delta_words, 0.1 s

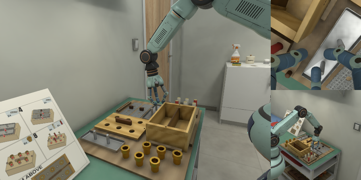R 113 312 763, 18 98 -11, -86 21 46, 30, tips 0 -23 147, 20 12 147, -20 12 147. Base. Camera 399, -2 30 95, 100 5 0

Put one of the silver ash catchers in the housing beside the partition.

R down 7 tipaway 0 open 1t500500500i500500500m500500500 B500500500
